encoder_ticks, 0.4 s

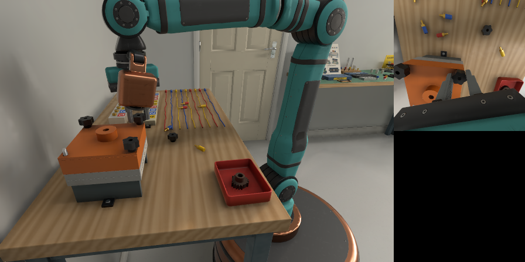R joints -31 -9 102 0 87 -93, 495 262 144, 0 0 -100, -82 -57 0, 30. Camera 273 731 349, 14 -88 -45, -99 -15 -1
1694,1950,3207,2048,3036,985,30

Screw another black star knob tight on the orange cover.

1691,1951,3207,2045,3036,1704,0
